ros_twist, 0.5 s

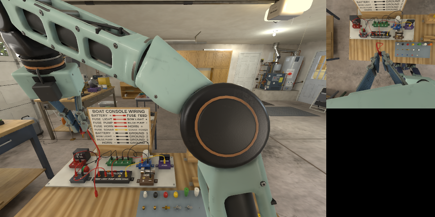R 333 398 509, 34 9 -94, 29 -96 1, 10. Base. Camera 13 136 681, 94 1 -34, 1 -100 0

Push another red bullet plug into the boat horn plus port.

twist: {linear: {x: -0.056, y: 0.087, z: -0.062}, angular: {x: -0.01, y: 0.00, z: 0.08}}
gripper: {position: 0.000}
cmd_vel: {linear: {x: 0.000, y: 0.000}, angular: {z: 0.000}}
